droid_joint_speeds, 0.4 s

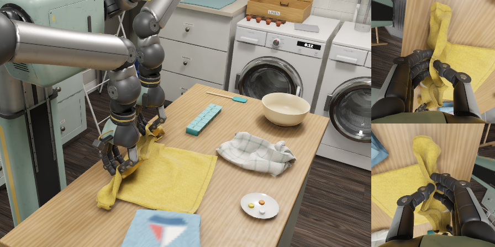R joints 115 41 -117 123 -71 15 -10, 420 -192 79, -9 1 -100, -100 0 9, 0, tips 0 -6 143, 23 5 145, 0 12 147, -23 5 145. L joints 122 9 -118 123 -54 15 36, 380 15 81, -1 -1 -100, 96 27 -1, 2, tips 0 9 143, 23 -9 145, 0 -11 146, -23 -8 146. Torso joints 743. Base. Camera 926 -889 708, -37 79 -50, 89 45 6

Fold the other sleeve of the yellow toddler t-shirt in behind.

[0.07, 0.07, 0.03, 0.16, -0.02, -0.07, 0.02, 1.00, 0.000, 0.000, 0.000, 0.000, 0.000, 0.000, 0.000, 0.000, 0.000, 0.000, 0.000, 0.000, 0.03, -0.02, 0.01, 0.03, -0.01, 0.00, -0.04, 1.00, 0.000, 0.000, 0.000, 0.000, 0.000, 0.000, 0.000, 0.000, 0.000, 0.000, 0.000, 0.000, 0.000, 0.000, 0.000, 0.000]
